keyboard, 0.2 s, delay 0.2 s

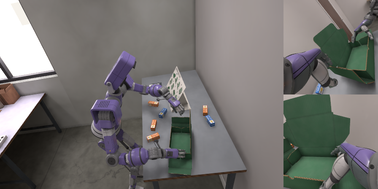R 53 1160 861, 28 74 61, 94 -9 -32, 96, tips 16 -16 121, 21 104 125, 9 110 123, -15 108 120. L 124 1053 1151, 28 94 -19, -53 32 79, 50, tips 15 -15 124, 21 -79 126, 4 -79 125, -12 -80 122. Base. Camera 1226, -10 58 81, 98 17 0

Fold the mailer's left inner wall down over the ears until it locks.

L> d6 f34 w1 k2 e3 l3
